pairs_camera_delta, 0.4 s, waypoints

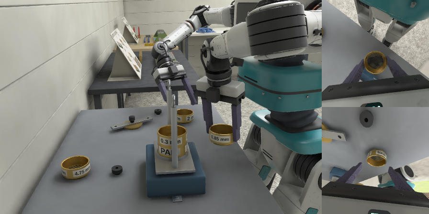R 89 -11 1222, 37 89 -26, 84 -20 50, 102. L 184 76 899, 15 88 45, 74 20 -64, 79. Base. Camera 473, -4 -94 -34

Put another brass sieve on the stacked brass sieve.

R: position x=+0 y=-1 z=-1 | L: position x=-37 y=-62 z=-46 rotation rx=-0.2 ry=-6.7 rz=-2.5 grip=-10 | base forward=+0 left=+0 turn_left=+0.0
